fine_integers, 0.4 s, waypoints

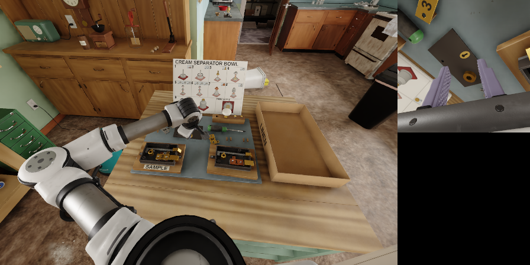R 731 -86 99, 43 -10 -90, -63 68 -38, 41. Base. Camera 248 -17 608, 67 -14 -73, -21 -98 0
73067,-8604,9898,-10715,25353,-3761,4116,0,0,0

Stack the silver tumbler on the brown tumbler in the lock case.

81734,1918,7934,-8375,29660,-419,4116,9,-1,1
